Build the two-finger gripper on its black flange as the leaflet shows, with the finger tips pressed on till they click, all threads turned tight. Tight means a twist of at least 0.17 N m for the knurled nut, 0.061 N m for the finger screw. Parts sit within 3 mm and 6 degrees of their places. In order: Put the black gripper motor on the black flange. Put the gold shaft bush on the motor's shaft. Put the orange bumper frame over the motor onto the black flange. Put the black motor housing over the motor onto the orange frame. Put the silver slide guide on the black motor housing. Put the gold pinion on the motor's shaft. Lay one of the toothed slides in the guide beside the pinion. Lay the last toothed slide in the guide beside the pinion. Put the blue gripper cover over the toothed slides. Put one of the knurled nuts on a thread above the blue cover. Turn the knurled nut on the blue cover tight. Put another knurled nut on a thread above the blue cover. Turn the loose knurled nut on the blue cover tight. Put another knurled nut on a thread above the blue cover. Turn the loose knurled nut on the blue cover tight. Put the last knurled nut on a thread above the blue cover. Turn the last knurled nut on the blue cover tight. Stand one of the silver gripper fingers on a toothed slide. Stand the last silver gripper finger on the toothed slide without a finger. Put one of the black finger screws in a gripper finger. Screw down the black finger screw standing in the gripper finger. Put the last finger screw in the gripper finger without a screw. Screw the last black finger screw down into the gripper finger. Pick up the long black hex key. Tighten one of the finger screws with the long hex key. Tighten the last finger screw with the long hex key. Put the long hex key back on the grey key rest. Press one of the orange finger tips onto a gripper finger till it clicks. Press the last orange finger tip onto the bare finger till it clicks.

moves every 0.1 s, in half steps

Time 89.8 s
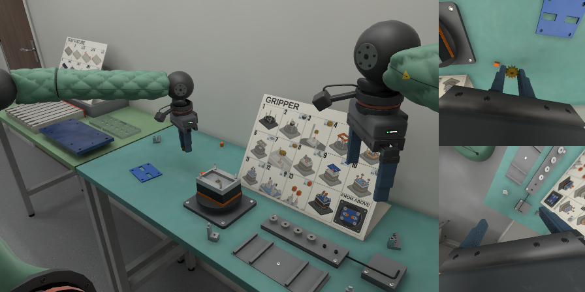C527 R557588376500600500499500600110e604557261 L466637506500600500451500587025e344566473

L558462390e552488506
L561460390498498499500e554482505
L559462393498498499500
L556464394
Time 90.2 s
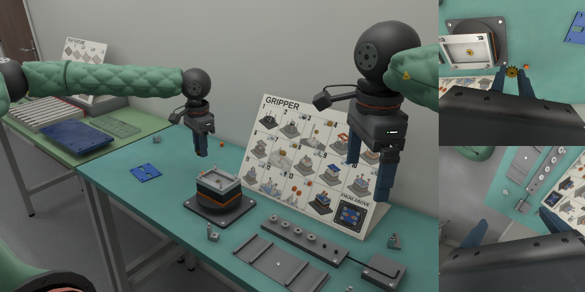C527 R557588376500600500499500600110e604557261 L481629480500600500450500587025e353562474

L551470403500498500500
L544480417e559490501
L534492434
L526502448
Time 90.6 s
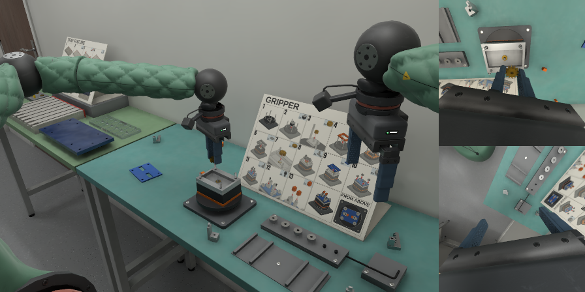C527 R557588376500600500499500600110e604557262 L491626464500600501449499586025e364559474

L516510468
L507516483
L499516493
L496512498
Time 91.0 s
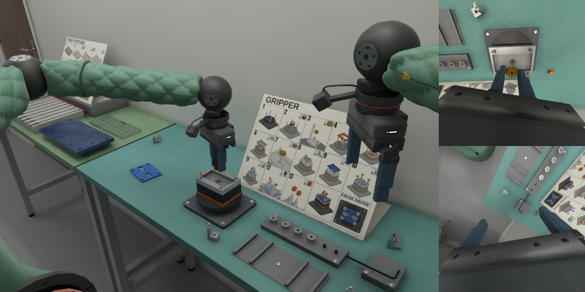C527 R557588376500600500499500600110e604557262 L492629460500600500449500586025e367561474

hold
L498500499500498500500
hold
hold
hold
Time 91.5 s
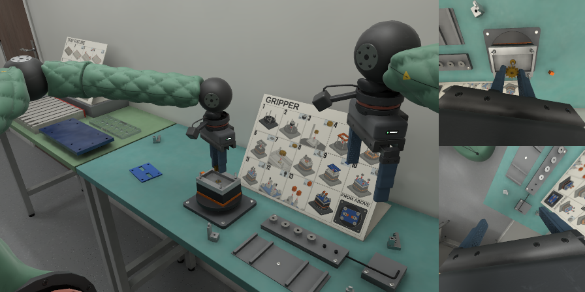C527 R557588376500600500499500600110e604557262 L493630460500600500449500586025e367561475

hold
L496496500
L495498502
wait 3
L496496498
hold
hold
